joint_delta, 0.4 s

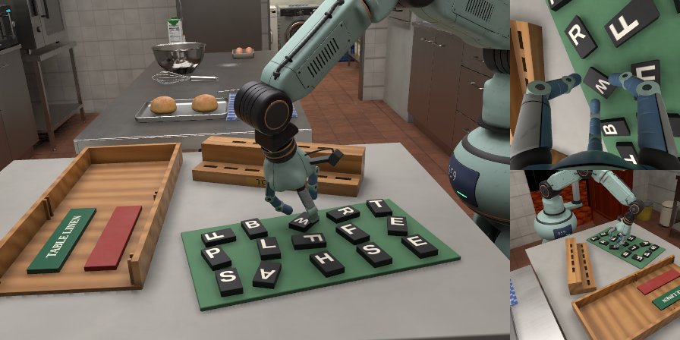R joints -26 56 68 -12 77 -16, 486 193 53, -30 -34 -89, 60 65 -45, 47, tips 0 -32 147, 28 16 147, -27 16 147. Torso joints 311. Base. Camera 594 1052 481, -2 -93 -37, -100 4 -4

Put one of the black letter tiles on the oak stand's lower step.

R506532478510496515499t500501500i500500500m500500500 B500500500
